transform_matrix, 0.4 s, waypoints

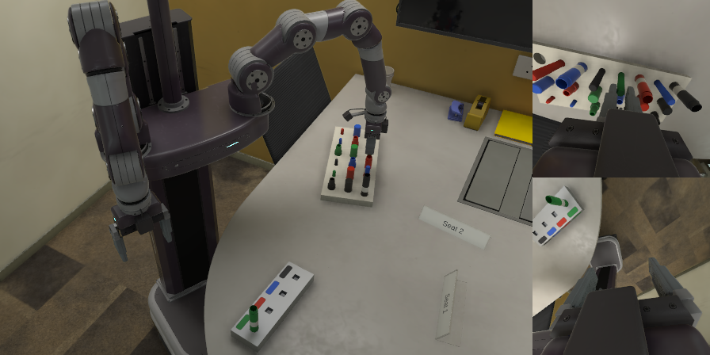R 342 -262 318, 0 0 -100, 0 -100 0, 94. L 158 584 107, 0 0 -100, 72 -69 0, 18. Base. Camera 1148 -443 1184, -64 40 -65, 54 84 -1
right matrix: 1.000 0.000 -0.001 0.342 0.000 -1.000 -0.002 -0.262 -0.001 0.002 -1.000 0.318; gripper: 0.094
left matrix: 0.693 0.721 -0.002 0.158 0.721 -0.693 0.001 0.584 -0.001 -0.002 -1.000 0.107; gripper: 0.018
base: 0.000 0.000 0.000

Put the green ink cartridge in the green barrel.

right matrix: 1.000 0.000 -0.001 0.341 0.000 -1.000 -0.002 -0.262 -0.001 0.002 -1.000 0.318
left matrix: 0.693 0.721 -0.002 0.159 0.721 -0.693 0.001 0.584 -0.001 -0.002 -1.000 0.112; gripper: 0.000
